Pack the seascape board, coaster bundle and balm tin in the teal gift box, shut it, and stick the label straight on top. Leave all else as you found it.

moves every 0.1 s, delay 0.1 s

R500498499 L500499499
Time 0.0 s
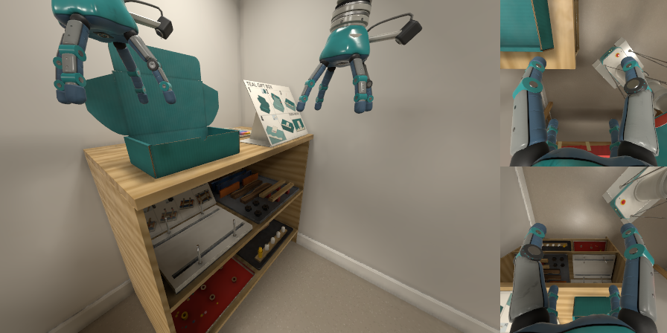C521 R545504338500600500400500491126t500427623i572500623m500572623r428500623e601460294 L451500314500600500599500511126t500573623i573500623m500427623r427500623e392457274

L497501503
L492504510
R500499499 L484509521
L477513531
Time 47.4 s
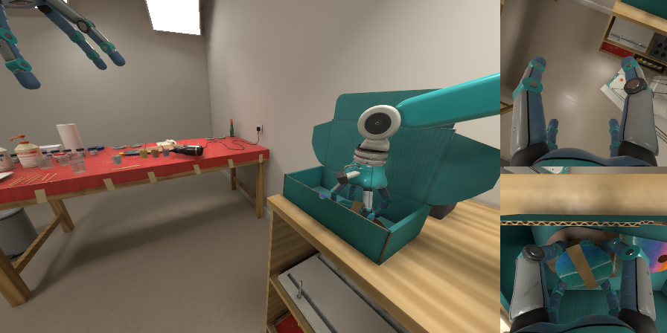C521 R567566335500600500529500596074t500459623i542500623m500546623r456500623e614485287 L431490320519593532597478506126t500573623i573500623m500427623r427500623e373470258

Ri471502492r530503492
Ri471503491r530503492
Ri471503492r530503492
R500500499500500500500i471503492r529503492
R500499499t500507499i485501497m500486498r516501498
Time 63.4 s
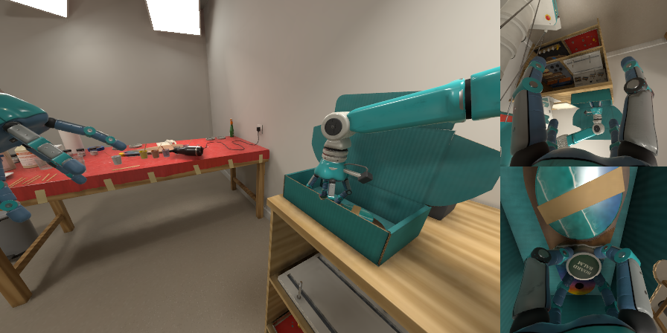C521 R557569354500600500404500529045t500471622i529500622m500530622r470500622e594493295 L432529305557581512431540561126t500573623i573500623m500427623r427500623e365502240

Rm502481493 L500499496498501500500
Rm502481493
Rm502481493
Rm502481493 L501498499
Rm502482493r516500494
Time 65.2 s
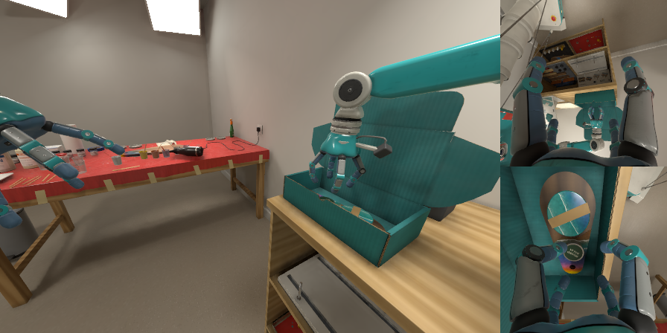C521 R554547343498600504404497528066t500460623i540500623m500540623r460500623e606480291 L432529304558581509432541561126t500573623i573500623m500427623r427500623e365503239

R488464452503500503500
R490470459502500502500
R492478469501500501500
R495487481
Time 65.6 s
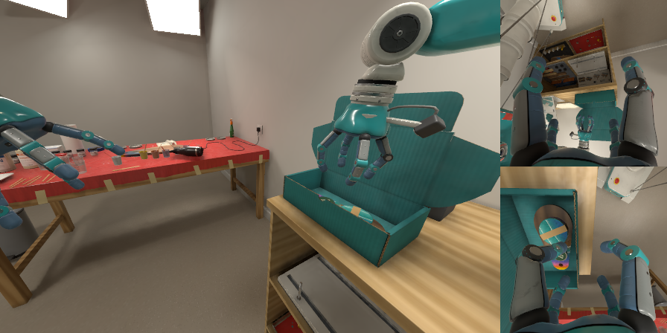C521 R549533324494599509404492528067t500460623i540500623m500540623r460500623e616472286 L432530304558581509432541561126t500573623i573500623m500427623r427500623e365503239

R498495492500500500500
hold
hold
hold
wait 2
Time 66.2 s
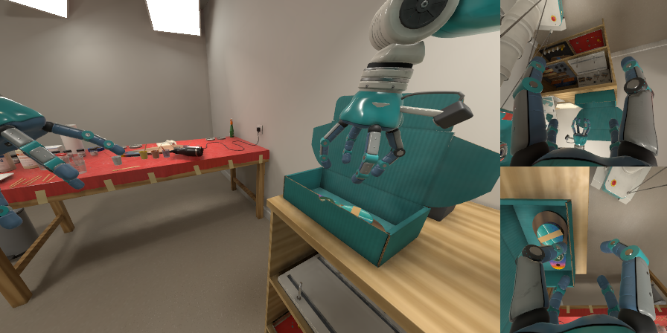C521 R548530319494599509404491528067t500460623i540500623m500540623r460500623e617470285 L432530304558581509432541561126t500573623i573500623m500427623r427500623e365503239

R499499500
hold
hold
hold
R500495499 L500495499e502504501
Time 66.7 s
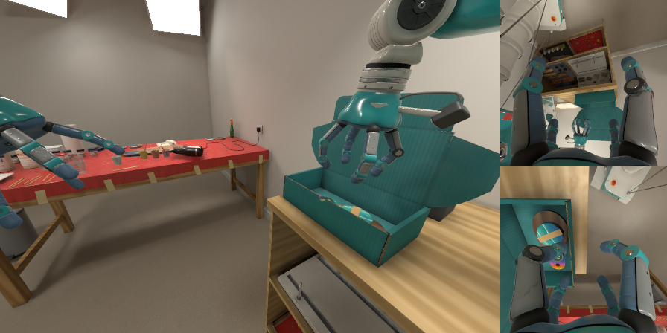C521 R548530319494599509404491528067t500460623i540500623m500540623r460500623e616471285 L432530304558581509432541561126t500573623i573500623m500427623r427500623e365503239

R500488499e501505500 L500489499e504502501
R500481499e502507500 L500482499e504494500
R501479499e501503500 L500478499e504488500
R500480499e500501500 L501480499e504488500
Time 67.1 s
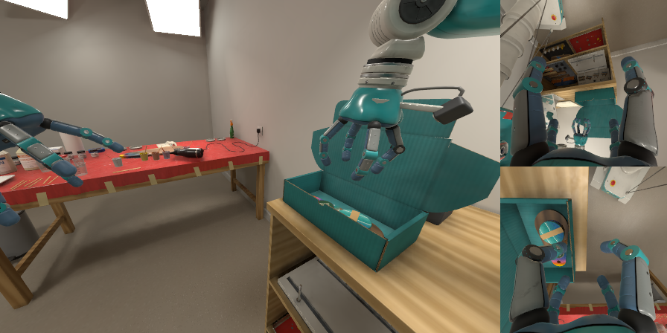C521 R547528319494599509404491528067t500460623i540500623m500540623r460500623e617476285 L432528304558581509432541561126t500573623i573500623m500427623r427500623e366507240

R500485499e499505500 L500485499e503492500
Re499510500 Le502500500
hold
hold
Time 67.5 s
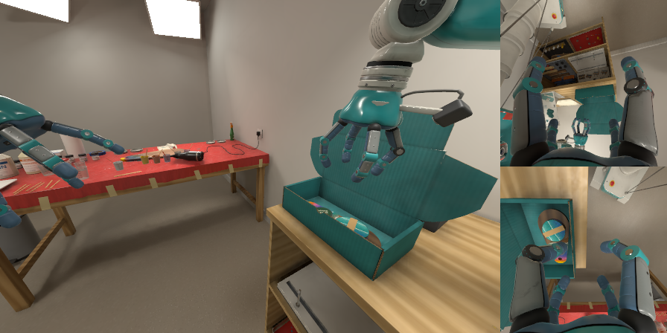C521 R548529319494599509404492528067t500460623i540500623m500540623r460500623e616483285 L432529304558581509432541561126t500573623i573500623m500427623r427500623e367508240

hold
hold
B500500502
B503500510
B507500524
